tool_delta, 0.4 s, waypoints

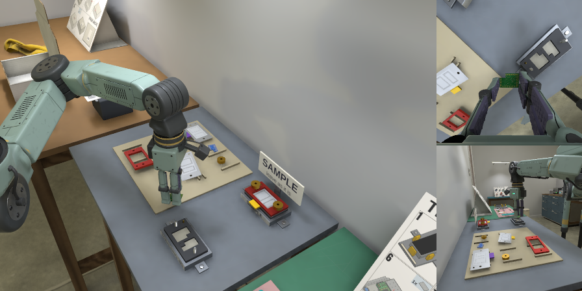R -98 590 620, 0 100 0, -21 0 -98, 37. Base. Camera 673, 1 59 80, 100 -1 0

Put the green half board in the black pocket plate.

R525550505499499571490 B500500500
